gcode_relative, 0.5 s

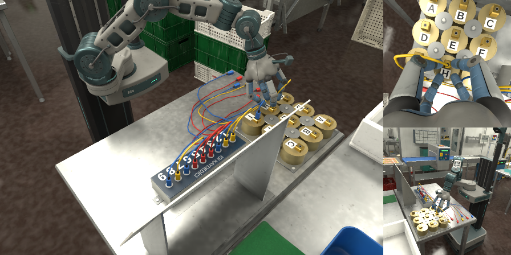R 606 271 89, 40 13 -91, -44 -84 -32, 31, tips 0 -25 157, 25 0 158, 0 24 157, -25 0 157. Base. Camera 1009 -427 717, -53 46 -71, 66 75 -1

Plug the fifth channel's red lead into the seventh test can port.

G91 G1 X-6.3 Y-0.9 Z48.0 A-6.9 B-0.6 C22.2 S31.2
